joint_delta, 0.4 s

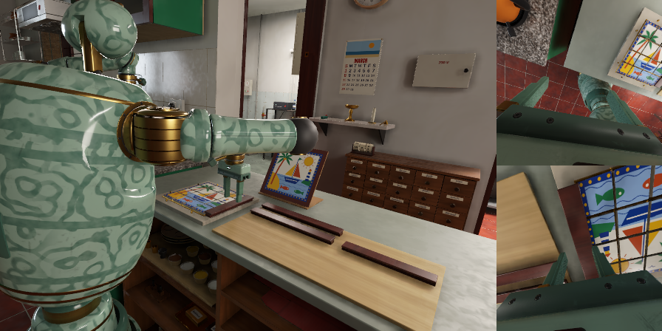R joints 101 39 -99 111 -124 97 -127, 467 -151 61, 1 0 -100, 17 99 0, 47. L joints 147 64 -108 117 163 -128 98, 400 305 294, 0 0 -100, 0 -100 0, 110. Torso joints 255. Base. Camera -278 -662 413, 82 50 -26, 53 -84 6

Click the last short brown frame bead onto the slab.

R522668501544504519547500
